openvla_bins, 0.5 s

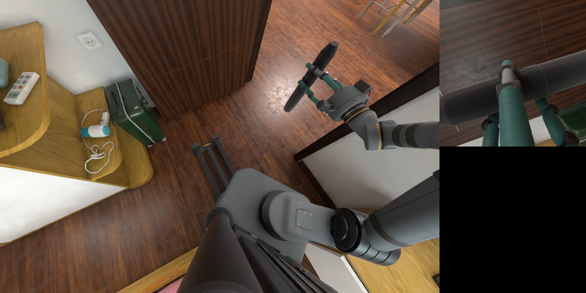R 334 -269 543, -35 -81 47, 51 26 82, 63. Base. Camera 1293, 0 -36 -93

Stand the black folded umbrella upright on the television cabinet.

128 128 128 128 128 128 101 115 111 113
